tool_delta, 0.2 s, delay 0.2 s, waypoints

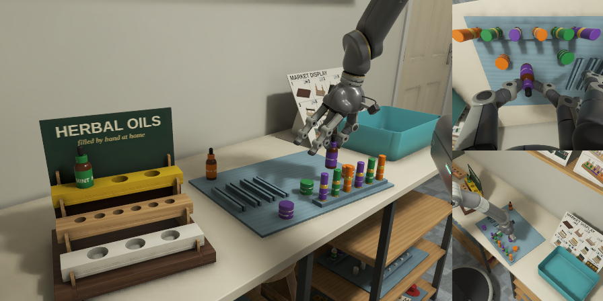R 311 340 1010, -13 98 13, -86 -5 -50, 16, tips 0 -20 176, 30 108 169, 0 19 177, -30 109 169. Base. Camera 475, 0 34 94, 100 0 0

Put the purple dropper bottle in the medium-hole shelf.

R495580449499500501486t500510496i500489507m500484494r500487507 B500500500
